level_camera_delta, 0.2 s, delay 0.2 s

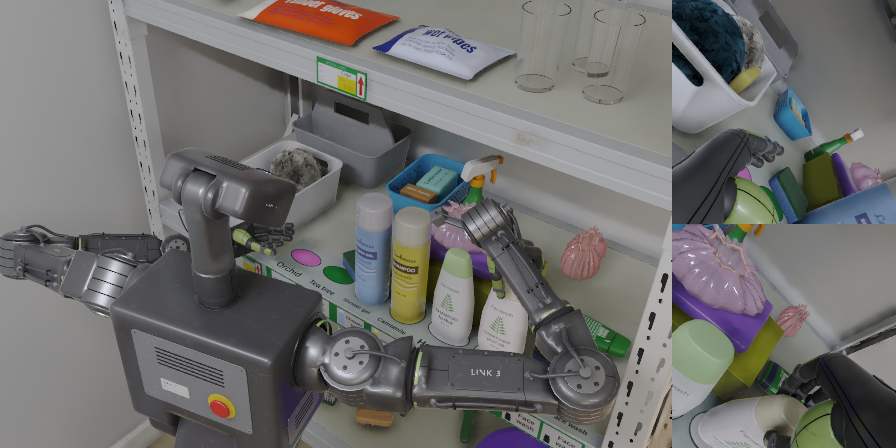R 307 881 1037, 10 99 -8, 63 0 78, 30, tips 16 27 123, 21 72 125, 4 73 125, -12 67 121, -27 69 109. L -128 954 1284, 97 2 -26, -25 -15 -96, 96, tips 15 12 123, 21 -105 124, 4 -106 125, -12 -106 122, -28 -104 102. Base. Camera 1065, 0 58 81, 100 1 0

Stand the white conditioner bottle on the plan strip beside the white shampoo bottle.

R498503498500500500485t500531487i499482495m500489497r500496499l500500500 L500500500t500500500i500500500m500500500r500500500l501500500
